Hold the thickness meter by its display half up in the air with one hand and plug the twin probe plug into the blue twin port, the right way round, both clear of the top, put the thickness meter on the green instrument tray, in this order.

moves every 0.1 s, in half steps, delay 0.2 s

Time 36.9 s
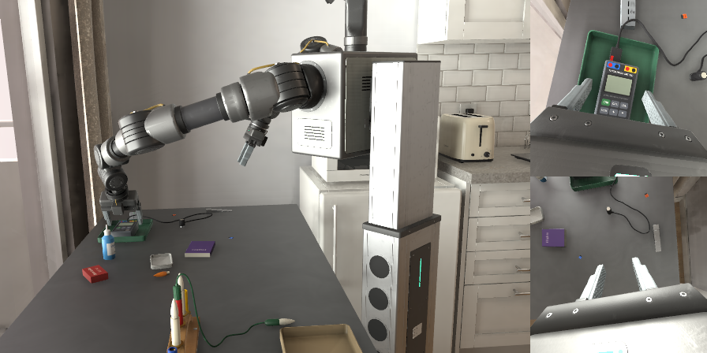C512 R480574679456589491480500598048e549479723 L385612644497585553600500506090e424528561

L504448489
L501466494
L500480496
hold
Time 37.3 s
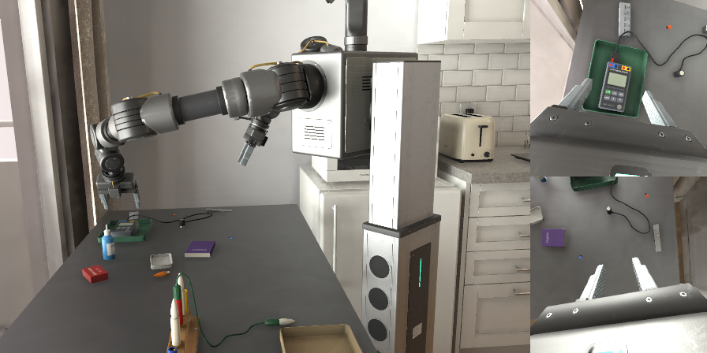C512 R480574679456589491480500598048e549479723 L386599640497585553600500506090e423521555

hold
hold
hold
L500500500
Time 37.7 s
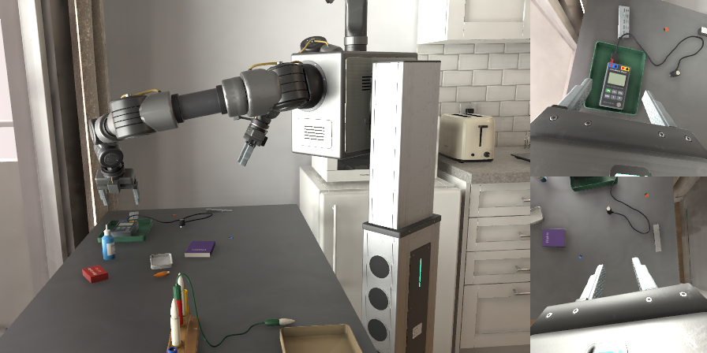C512 R480574679456589491480500598048e549479723 L385597640497585553600500506090e423521555

hold
hold
hold
hold
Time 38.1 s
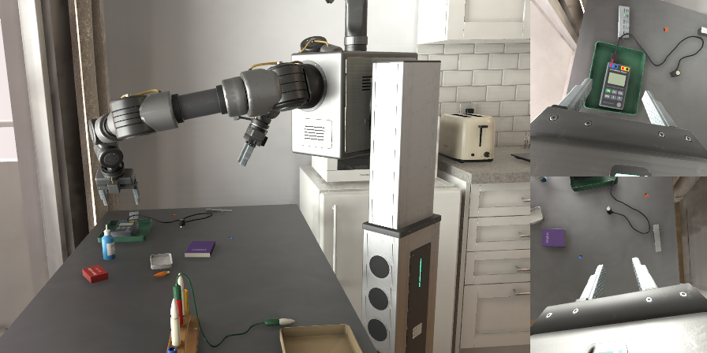C512 R480574679456589491480500598048e549479723 L385597640497585553600500506090e423521555

hold
hold
hold
hold
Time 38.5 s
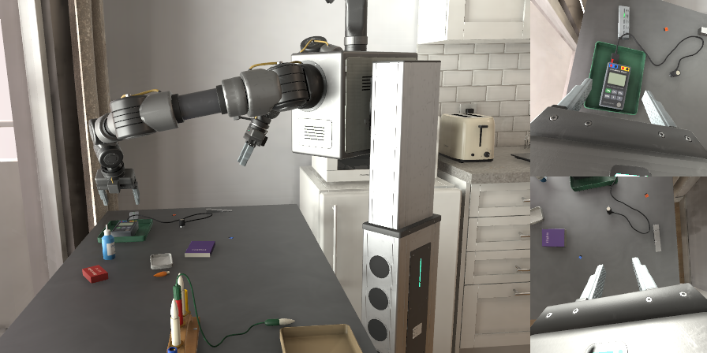C512 R480574679456589491480500598048e549479723 L385597640497585553600500506090e423521555

done
